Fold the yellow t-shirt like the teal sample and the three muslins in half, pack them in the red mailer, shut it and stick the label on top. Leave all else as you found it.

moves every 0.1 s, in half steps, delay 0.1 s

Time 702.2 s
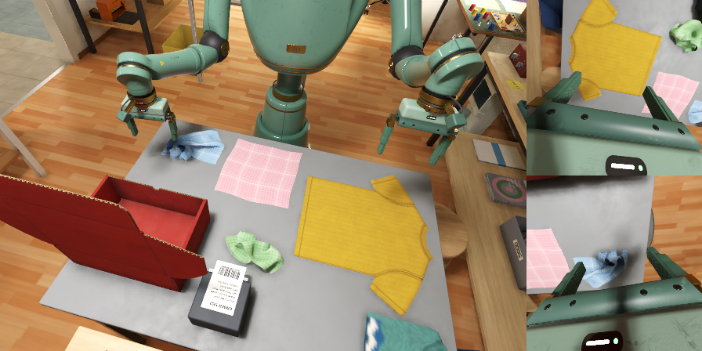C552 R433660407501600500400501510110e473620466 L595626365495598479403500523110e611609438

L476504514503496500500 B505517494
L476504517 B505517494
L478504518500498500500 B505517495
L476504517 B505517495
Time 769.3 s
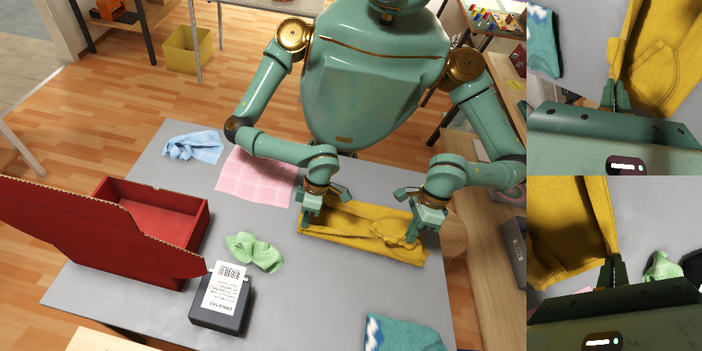C552 R546691354492594466478466409004e493657415 L614679341492594466522535591004e686646379

R502506517487500503500 L510512542489500501500
R502506517489500501500 L510514539489500501500
R503506515490500502500 L509518536490500502500
R504506514489500504500 L509522536490500502500
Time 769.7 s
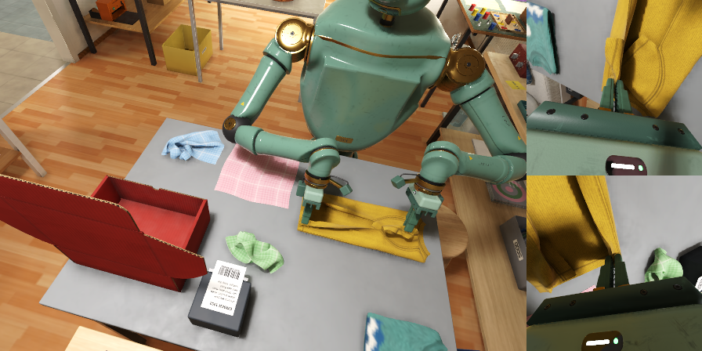C552 R546691357491591459479458412004e491659418 L616681349490590458521543588004e692648384

R501508511487500503500 L509526533489500501500
R500510513487500503500 L506528531489500501500
R500510513487500503500 L507530526489500504500
R501510511487500503500 L505532525489500504500
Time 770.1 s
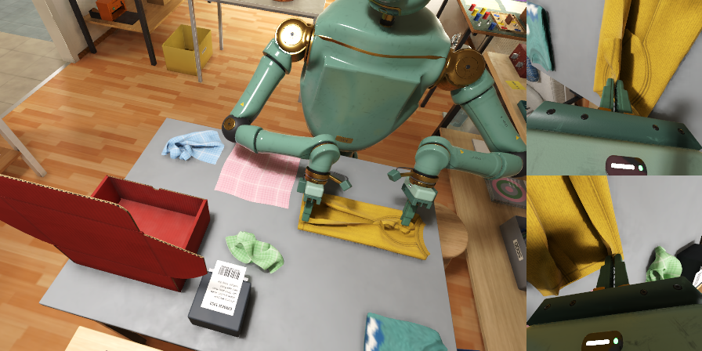C552 R547693360489586451480449416004e490662421 L618687356489587451520550584004e696652391

R502512510490500502500 L505532522487500503500
R501512506490500502500 L504530517489500501500
R499508504 L502520510
R499504502497500500500
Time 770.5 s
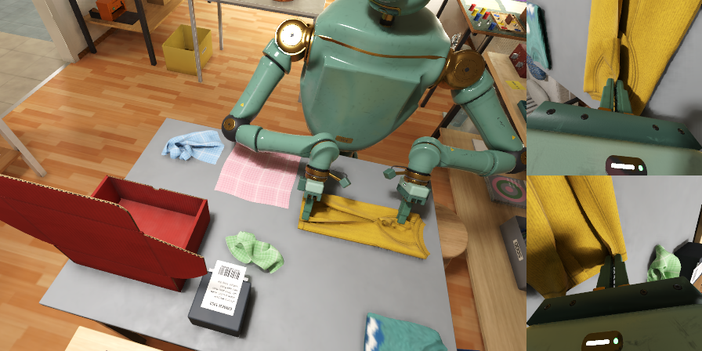C552 R547695361487582445481443420004e490663424 L619693360487582445519557580004e698655396

R499504502
hold
hold
hold
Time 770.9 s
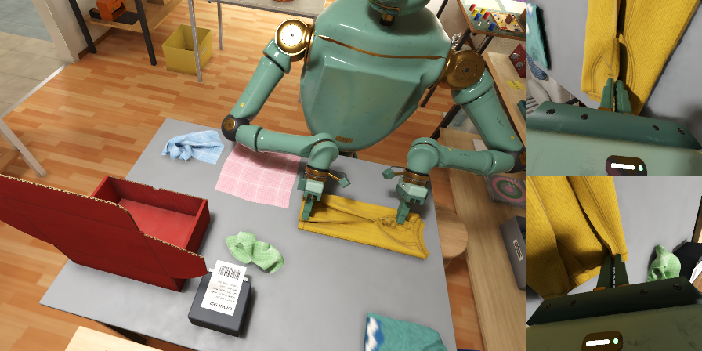C552 R547695362487582444481443420004e490663424 L619693360487582445519557580004e698655396

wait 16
R499502502510500498500 L500504503508500499500
R500504503518500497500 L502506507518500497500
R500504503522500495500 L501506508522500495500
R500504503522500495510 L501504508522500495504
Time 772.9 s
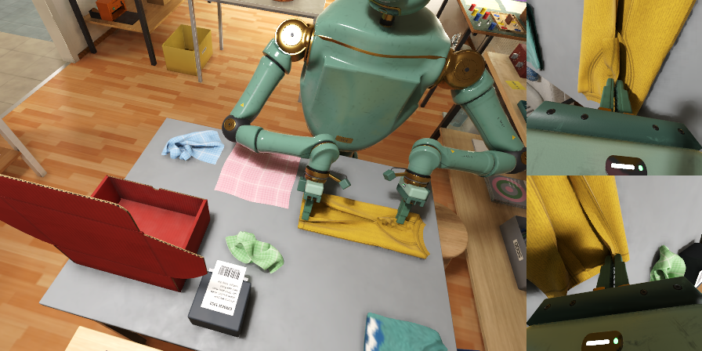C552 R548695362489588454480452414004e491662422 L619694361489588454520548586004e697654394

R501504506522500495504 L501504508522500495500
R501504508524500493500 L501506508524500493506
R499504507524500493497 L499504507524500493500
R501504506521500494504 L501504506522500495506
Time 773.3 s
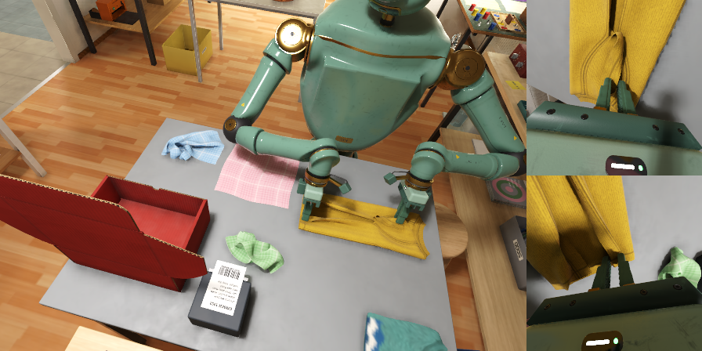C552 R548695363493595469478469408014e492660419 L620694362493595469522531592012e694652389

R502504507521500494500 L502504507522500495500
R504502508522500495500 L502504510522500495500
R504502511521500497500 L503504515519500495500
R503504515518500497500e503490487 L503504521517500496500
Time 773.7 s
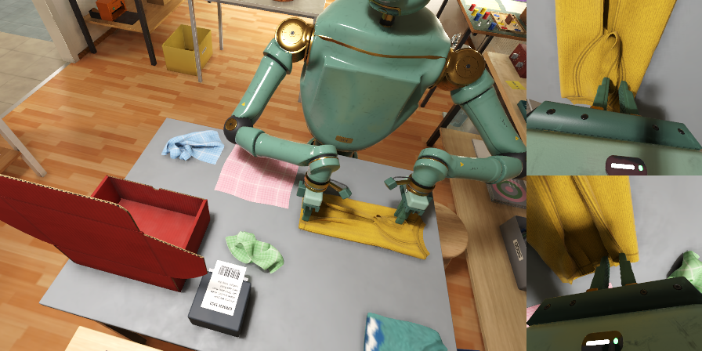C552 R549696365496599485477485404018e493657415 L620695364496599485523515596018e693650386

R503504515517500496500 L501502524517500496500
R503502515517500496500 L502502523517500496500
R504502517517500496500 L505502522517500496500
R504502517517500496500 L504502524517500496500
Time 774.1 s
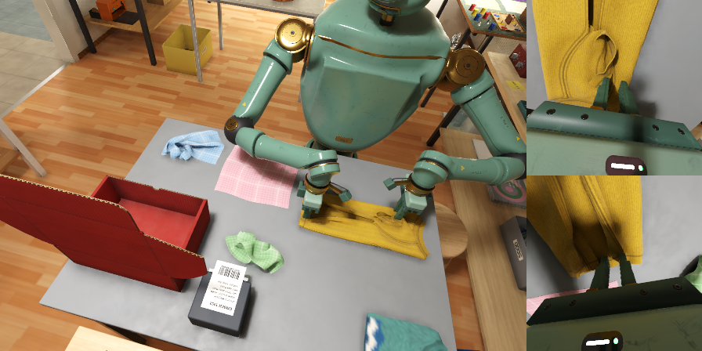C552 R549696368500600498477497403018e493656413 L621695369500600497523503597018e692648384

R504502517517500496500 L504502524517500496500
R504498517517500496500 L504498524517500496500
R503478518 L504482527
R503456518503500500504 L505464525503500500504
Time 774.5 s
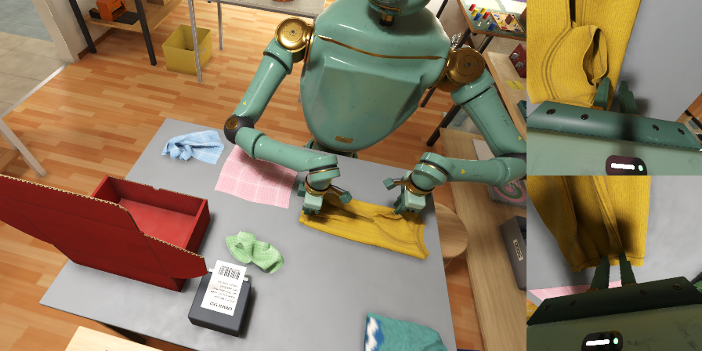C552 R550694371502600508477508403018e493653411 L622693374502600508523492597018e692646382

R503454513498500499500 L502456504
R500462503497500500507e490470487 L497458479497500500507
R497460497494500501500e491468485 L493454461496500502500
R498454499493500502506e490458484 L494448454493500502506
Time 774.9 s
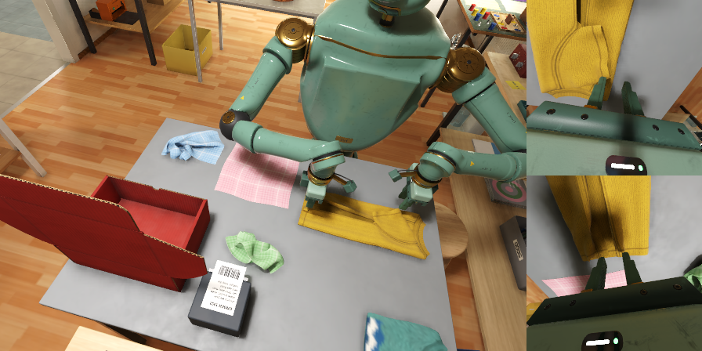C552 R551684372502600506477506403029e490646408 L622683371501600506523494597029e692639379

R498450499493500502500e491452482 L494444451493500502500
R498450499494500501505e491452482 L492444452494500501505
R498458499494500501500e493456484 L494450457494500501500
R498466499496500502500e495464488 L495462465494500501500
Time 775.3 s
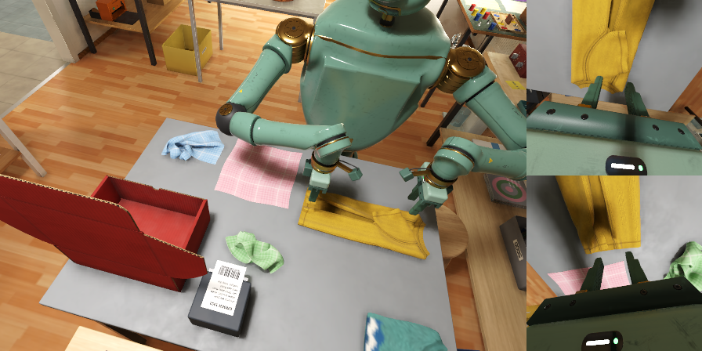C552 R550673372501600501477501403040e488638405 L621671360500600502523498597040e689632375

R500480500497500500500e498476493 L497478482
hold
hold
hold
R498506496501484498500 L485506511499486502500
